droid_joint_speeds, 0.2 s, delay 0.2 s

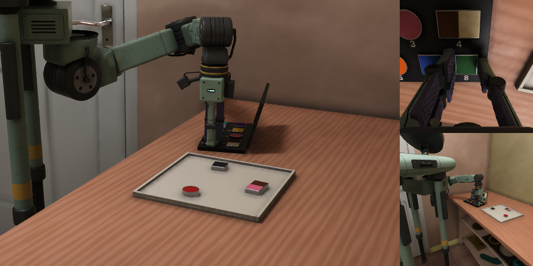R joints -35 101 73 125 71 98 107, 551 -180 849, 0 0 -100, -33 -94 0, 29. Torso joints 540. Base. Camera 297 -1476 1276, 16 94 -30, 99 -16 2

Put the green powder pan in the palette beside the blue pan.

[0.00, 0.00, 0.00, 0.00, 0.00, 0.00, 0.00, 0.63, 0.000, 0.000, 0.000, 0.00]
